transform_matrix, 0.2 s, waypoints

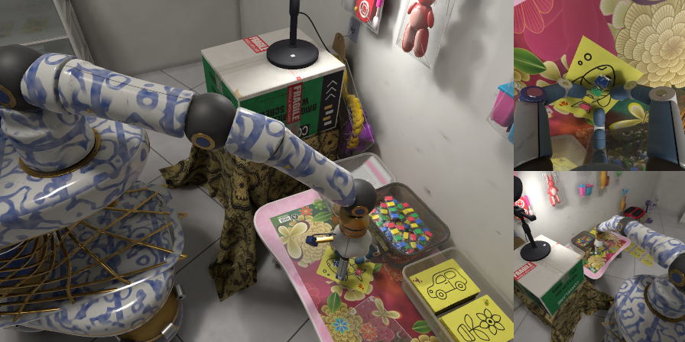R 604 -306 268, 5 -3 -100, 73 69 2, 36, tips 0 -29 133, 22 13 133, -22 12 133. Camera 257 -671 1089, 22 65 -72, 94 -35 -3
matrix: -0.684 0.728 0.052 0.604 0.727 0.685 -0.033 -0.306 -0.060 0.016 -0.998 0.268; gripper: 0.036; thumb: 0.000 -0.029 0.133; index: 0.022 0.013 0.133; middle: -0.022 0.012 0.133

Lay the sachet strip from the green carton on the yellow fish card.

matrix: -0.684 0.728 0.052 0.604 0.727 0.685 -0.033 -0.305 -0.060 0.016 -0.998 0.269; gripper: 0.044; thumb: 0.000 -0.030 0.133; index: 0.027 0.015 0.132; middle: -0.026 0.015 0.133
